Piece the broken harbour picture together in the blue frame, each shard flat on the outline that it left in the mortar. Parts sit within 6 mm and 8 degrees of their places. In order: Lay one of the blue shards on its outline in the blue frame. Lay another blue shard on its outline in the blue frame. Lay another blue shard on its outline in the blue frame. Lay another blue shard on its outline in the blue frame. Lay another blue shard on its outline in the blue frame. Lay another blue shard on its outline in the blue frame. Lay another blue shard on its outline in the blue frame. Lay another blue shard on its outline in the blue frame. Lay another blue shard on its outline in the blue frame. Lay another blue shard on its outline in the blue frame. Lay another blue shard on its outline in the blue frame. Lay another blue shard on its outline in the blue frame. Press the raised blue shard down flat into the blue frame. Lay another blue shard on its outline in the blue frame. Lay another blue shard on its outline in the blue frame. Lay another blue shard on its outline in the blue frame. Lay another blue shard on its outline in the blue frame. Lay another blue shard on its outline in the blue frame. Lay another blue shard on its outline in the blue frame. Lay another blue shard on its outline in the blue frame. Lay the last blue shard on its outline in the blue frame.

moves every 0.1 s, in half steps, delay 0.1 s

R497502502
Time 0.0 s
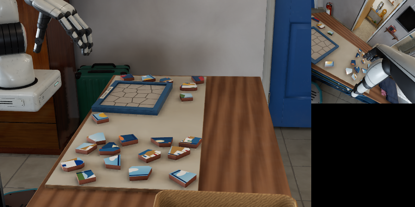C522 R426592603500600500599500489136t521485675i530648677m506649678r482650673l460647646e349515697

R496506500
R496514500e502510483
R497528499e502526483
R496540500e502536483
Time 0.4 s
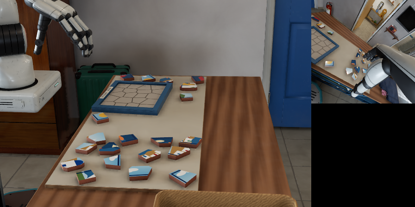C522 R426595603500600500599500489136t521485675i530648677m506649678r482650673l460647646e349516697

R496550500e502538483
R496554500e502538483
R496548500e502538483
R496540500e500538484
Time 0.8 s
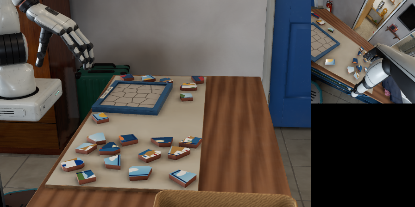C522 R426605603500600500599500489136t521485675i530648677m506649678r482650673l460647646e349525697

R496540500e501538486
R497540499e500538484
R497542499e502538483
R496544500e501538486
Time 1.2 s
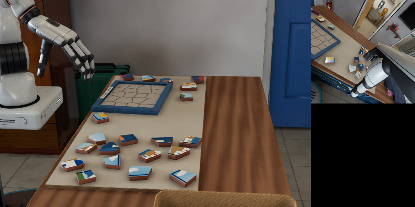C522 R426614603500600500599500489136t521485675i530648677m506649678r482650673l460647646e349533697

R496542500e501538486
R496542500e501538486
R496542500e501538486
R496538500e501538486
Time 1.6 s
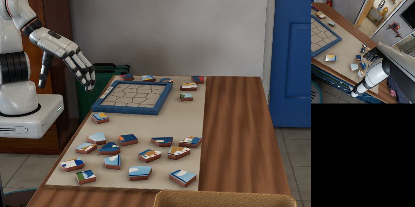C522 R426623603500600500599500489136t521485675i530648677m506649678r482650673l460647646e349543696

R497528499e499538487
R497514499e501524486
hold
hold
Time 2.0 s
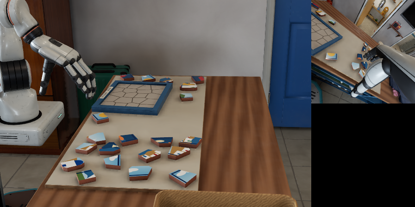C522 R426628603500600500599500489136t521485675i530648677m506649678r482650673l460647646e349551697

hold
hold
hold
Ri499500500m500497500
Ri497500500m500473498r500485502l500497502
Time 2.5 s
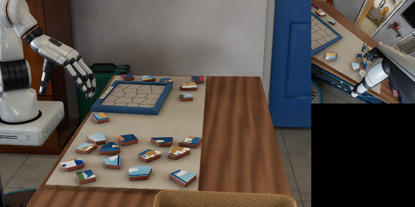C522 R426628603500600500599500489136t521485675i530648677m506649678r482650673l460647646e349551697

Ri494500500m501438479r501441491l502469509
Ri493500499m502424446r502417458l509424494
Rm503446440r503431425l510415454
Rm502478458r502470436l506447436
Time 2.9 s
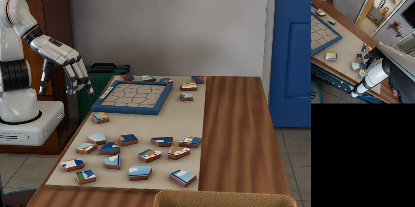C522 R426628603500600500599500489103t521484675i523645677m507572638r484572645l466586649e349551697

Rm501496484l501486452
Rm500499491r501500492l500501482
Ri500501500m500500494r501500497l501502492
R502510495500504500500t500506501i500496500
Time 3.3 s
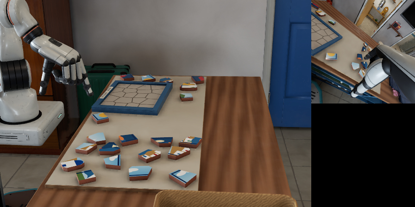C522 R426628603500600500599500489097t521484675i522643678m509562608r486557596l469554589e349551697

R507524484500510500500t500511501i500490500
R517546468500518500500t500513501i500488500
R527566453499524498500t500513500i500489500
R535580444499526498500t500512500i500488500
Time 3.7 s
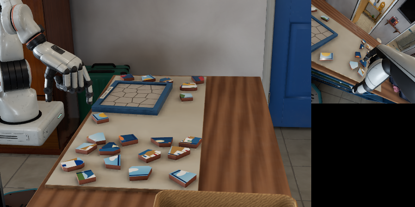C522 R429635598500600500598500479078t522497677i522631678m509562606r486557594l470555585e350550693

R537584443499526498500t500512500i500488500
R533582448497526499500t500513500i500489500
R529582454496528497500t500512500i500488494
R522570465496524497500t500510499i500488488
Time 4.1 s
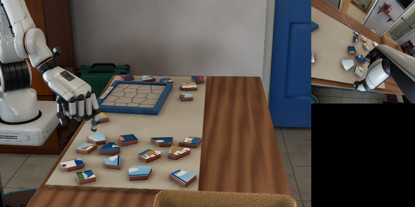C522 R437653586499600502592502460055t522513677i522616678m509562606r486557594l470555585e356548680

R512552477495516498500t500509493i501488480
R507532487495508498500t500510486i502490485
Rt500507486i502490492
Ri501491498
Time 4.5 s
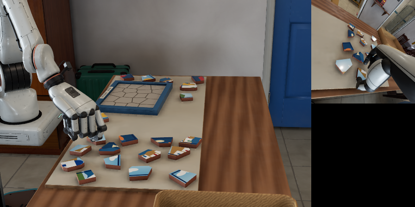C522 R441662582500600501587501451032t522527666i524599657m509562606r486557594l470555585e360549672

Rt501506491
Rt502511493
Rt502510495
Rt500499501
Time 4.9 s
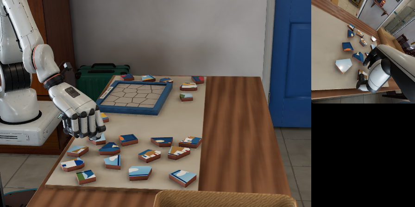C522 R441662582500600500587500451019t523537655i524592657m509562606r486557594l470555585e360549672

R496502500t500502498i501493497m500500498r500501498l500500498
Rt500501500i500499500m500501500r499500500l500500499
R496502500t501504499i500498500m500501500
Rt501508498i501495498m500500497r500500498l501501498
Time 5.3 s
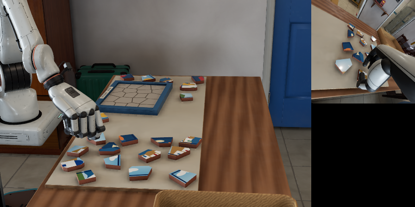C522 R441662582500600500587500451015t524539654i525590656m509562605r486557593l470555584e360549673

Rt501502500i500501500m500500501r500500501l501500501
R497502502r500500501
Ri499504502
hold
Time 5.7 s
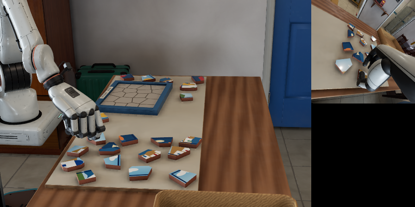C522 R440662582500600500587500451013t525542654i525591656m509562605r486557594l470555585e360549673

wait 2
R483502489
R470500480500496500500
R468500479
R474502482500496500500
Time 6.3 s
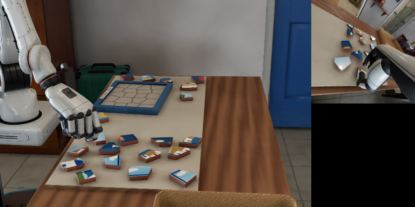C522 R438662580500600500588500452014t525542655i525591657m509562606r486557594l470555585e360549672

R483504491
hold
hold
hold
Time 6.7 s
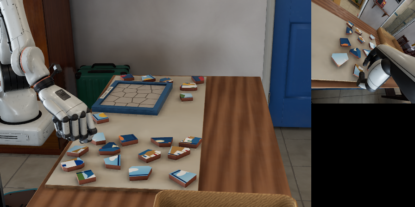C522 R434662577500600500589500454014t525542655i525591657m509562606r486557594l470555585e360549671

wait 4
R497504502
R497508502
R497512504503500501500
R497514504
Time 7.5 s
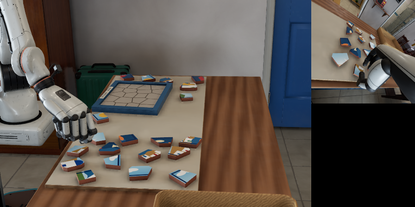C522 R434663577500600500589500454014t525542655i525591657m509562606r486557594l470555585e360549670

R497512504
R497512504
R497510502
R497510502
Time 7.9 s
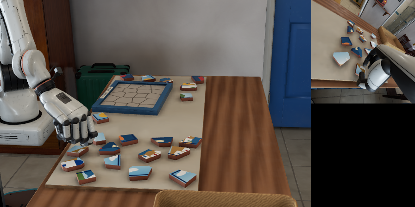C522 R435665578500600501589501454014t525542655i525591657m509562606r486557594l470555585e361549669

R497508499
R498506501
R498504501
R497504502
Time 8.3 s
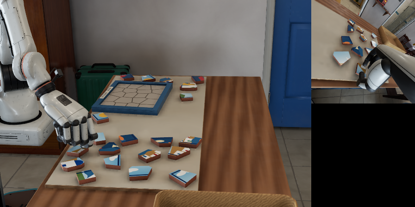C522 R435667578500600501589501454014t525542655i525591657m509562606r486557594l470555585e361549668

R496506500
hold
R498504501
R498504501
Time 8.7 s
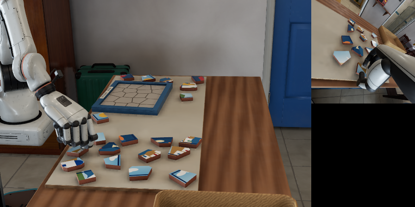C522 R434668578500600501589501454014t525542655i525591657m509562606r486557594l470555585e361549668

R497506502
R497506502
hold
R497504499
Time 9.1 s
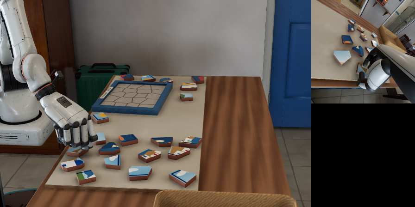C522 R435668578500600501589501454014t525542655i525591657m509562606r486557594l470555585e361549668

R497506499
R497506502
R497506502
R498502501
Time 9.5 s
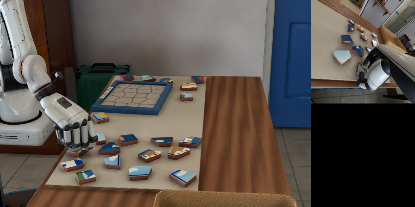C522 R435669578500600501589501454014t525542655i525591656m509562606r486557594l470555585e362549667

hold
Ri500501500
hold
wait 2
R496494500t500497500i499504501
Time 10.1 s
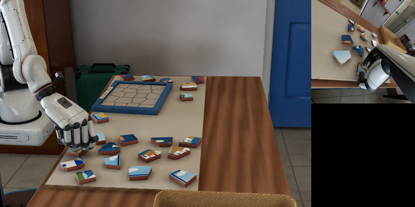C522 R435669578500600501589501454014t525541655i525591656m509562606r486557594l470555585e362549667

R495488498497500499500t499491501i498511501
Rt498490502i498511502
Ri499506501
R498502501
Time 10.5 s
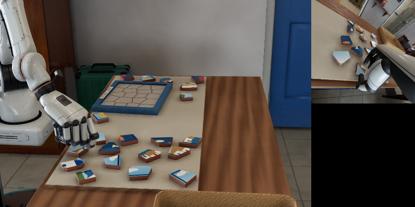C522 R434667577500600500589500454028t523532656i523602658m509562606r486557594l470555585e361549669

hold
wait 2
R498508501
R498516501500502500500
R498516501
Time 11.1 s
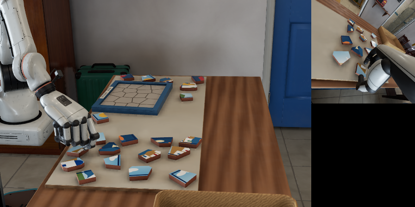C522 R435668577500600500589500454030t523531657i523602658m509562606r486557594l470555585e361549668

hold
R497504502
hold
hold
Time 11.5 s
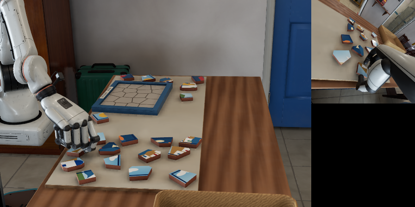C522 R435670577500600500588500453030t523531657i523602658m509562606r486557594l470555585e362549667

hold
Rt502510498i501495498
hold
hold
Ri500495500
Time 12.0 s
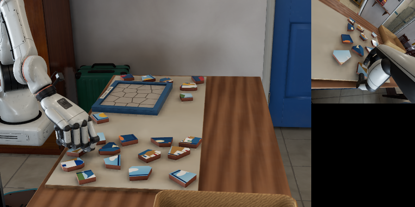C522 R435670577500600500588500453021t524538655i524599656m509562606r486557594l470555585e362549667

Rt499497500i500499500
Rt500502498i501495498m500500498r500500498l500500498
Rt500508496i501491496m500499495r500500496l500500496
Rt501513495i502487495r500500496l501500496
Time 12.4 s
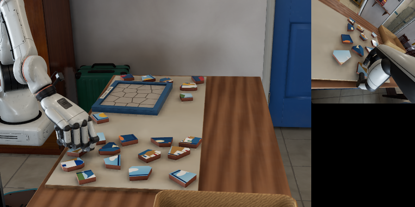C522 R435670577500600500588500453020t524538655i524596656m509562605r486557594l470555585e362549667

Rm500500495r500500496l501501496
Rm500500495r500500496l501501496
Rr500501496
Rm500500496r500501496l500501497
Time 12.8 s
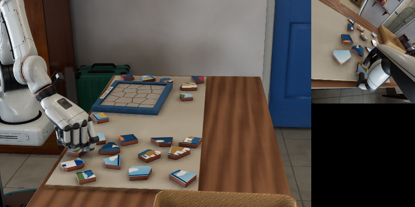C522 R435670577500600500588500453019t524539654i524596656m509562598r486557588l470556579e362549667

Rm500500496r500501496l500501497
R497500499
R497496499m500500496r500501496l500501497
R497486502
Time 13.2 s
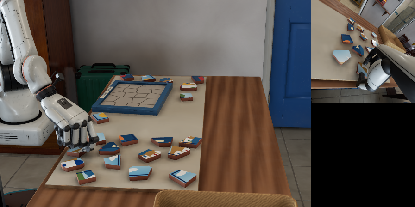C522 R435670577500600500588500453019t524538654i524596656m509561593r486558583l470558575e362549667

R497474502m500501497r499502498l500501498
R499466507500506500500
R504464520501520502500m500502499r499502499l500501499
R510468531500528500500
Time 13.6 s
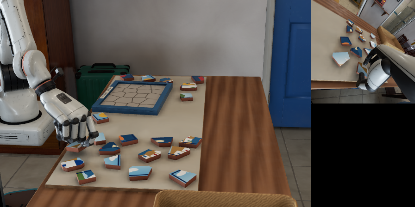C522 R435665578500600500587500451020t524538655i524596656m509562590r486559580l469559573e360549671

R510480535500528500500
R510488535500526500500
R510490535500524500500
R510490534500524500500
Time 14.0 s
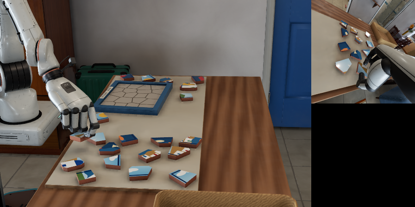C522 R438659585500600500575500434020t524538655i524596656m509564589r485560580l469560572e355548681

R510494534500524500500
R511494533500524500500
R511496533502524499500
R512496534502524499500
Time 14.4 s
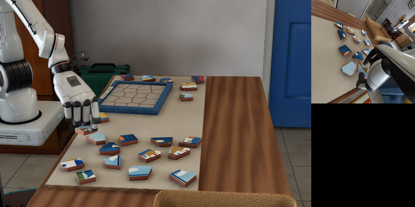C522 R441657593500600500562500422020t524538655i524596656m509564589r485560580l469560572e350549686

R512496539501528502500
R515498544501532502500
R518498549500536500500
R522500561500542500500
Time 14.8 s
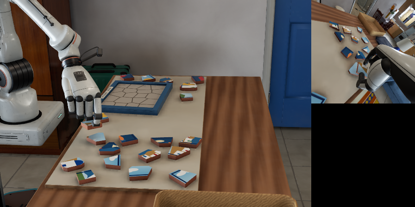C522 R444657602500600500544500410020t524538655i524596656m509564589r485560580l469560572e346549686

R527500570500550500500
R531500577500554500500
R530502579503556501500
R529502580504556503500
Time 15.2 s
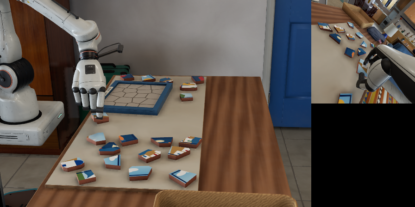C522 R450656616501600499509499400020t524538655i524596656m509564589r485560580l469560572e349549681

R531504581505556502500
R530504579505554502500
R529504580505554502500
R529504580505556502500
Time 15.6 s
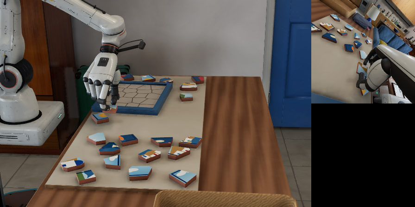C522 R457656634501600499467499406020t524538655i524596656m509564589r485560580l469560572e365549678

R529504582505556502500
R531506581505556502500
R529504582504556500500
R529504582504556500500
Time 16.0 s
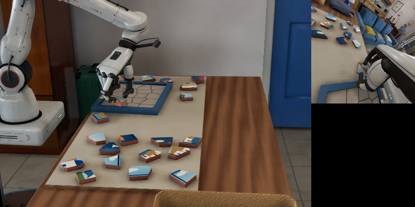C522 R464656651500600498431499427020t524538655i524596656m509564589r485560580l469560572e383552679

R529504582504556500500
R530506579505556502500
R530504579506556499500
R530506579506556499500
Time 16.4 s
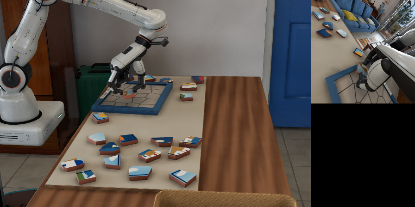C522 R470656669500600498407499462020t524538655i524596656m509564589r485560580l469560572e398559681

R529506580506556499500
R528512576505556497500
R523514565505554497500
R517514552506548499500
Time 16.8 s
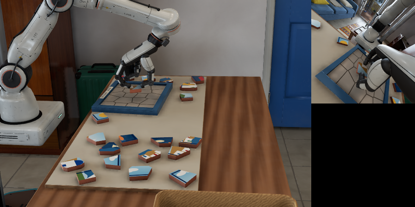C522 R477657686499600498400499503020t524538655i524596656m509564589r485560580l469560572e408565683

R512512534506534499500
R505510518505520497500
R501506506
hold
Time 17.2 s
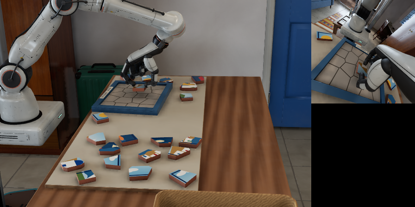C522 R480659694499600498405499530020t524538655i524596656m509564589r485560580l469560572e411568683

R497500499
hold
hold
R497502499502500499500
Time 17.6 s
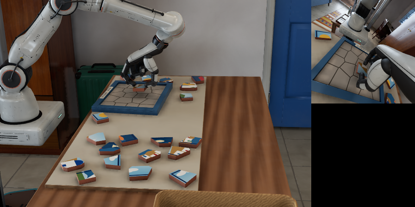C522 R480659695500600500405500531020t524538655i524596656m509564589r485560580l469560572e411567682

hold
hold
hold
R497504502
R497510504498500501500
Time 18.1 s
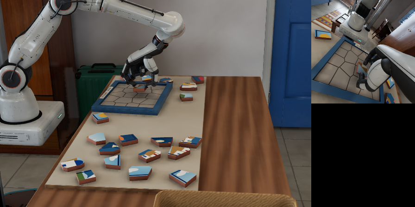C522 R481659695500600501405500531020t524538655i524596656m509564589r485560580l469560572e411567682

R497512504
R498512501498500501500
R497510499
R497512499
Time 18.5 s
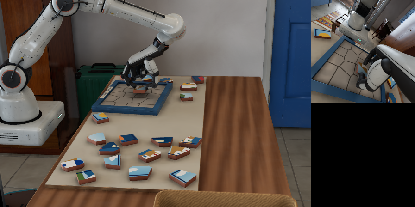C522 R481662695499600499405499531020t524538655i524596656m509564589r485560580l469560572e412568683

R496512500
R496512500
R496510497
R496510497
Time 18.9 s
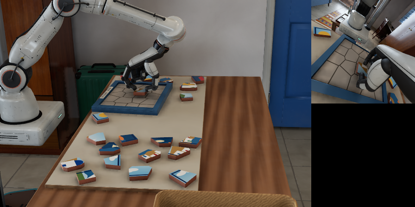C522 R481664696499600499405499531020t524538655i524596656m509564589r485560580l469560572e413569683

R496510497
R496510500
hold
hold
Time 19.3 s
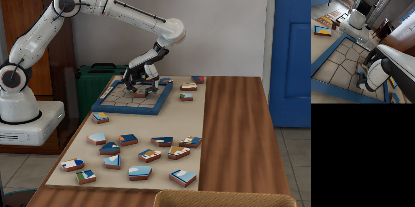C522 R481666695499600499405499531020t524539654i524596656m509564589r485560580l469560572e413569683

Rr500501499
Rt500506498i501494498
Rt500499500i500500501r500499500
Ri500501500r500499500
Rt500498500i500502500
Rt500496500i500504499m500500502r500500502l500499501
Rt499493504i499506504m500499508r500497504l501498505
Ri499505504m500499508r500498508l501498504
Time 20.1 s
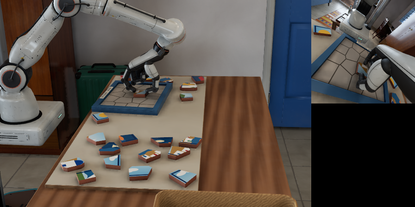C522 R481666696499600499405499531025t524535655i524599656m509564591r486559581l468559573e413569683

Rt499496503m500500509r500499506l501498507
Rm500499508r500500504l500499505
Rm500499506r500500503l500500504
R497500499m500499504r500500503l501500502
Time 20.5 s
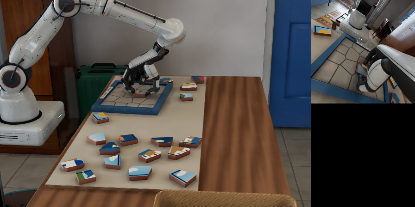C522 R481666696499600499405499531031t523530658i523603660m509562603r486557588l469556580e413569683

R497498499r500500503l501500502
R497492499r500500503l501500502
R495484498r500500503l500500502
R490480487499496498500l500499502
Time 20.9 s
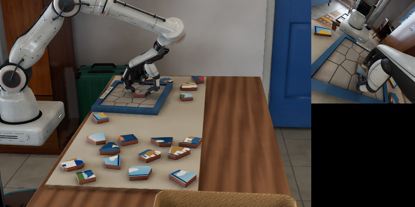C522 R481664696499600499405499531031t523530658i523603660m509561605r486557593l469556583e413569683

R486480467499488498500
R475482434500482500500
R464486401501476502500l501500500
R457490382500472500500
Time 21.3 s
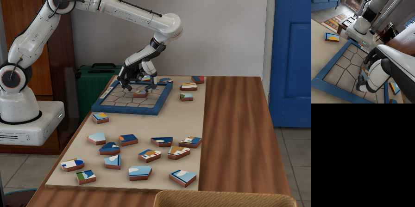C522 R478660685500600499402500521031t523530658i523603660m509562605r486557594l469555585e409566681

R455494378498472501500
R454496379497472502500
R454500379497472502500
R455500378497472502500
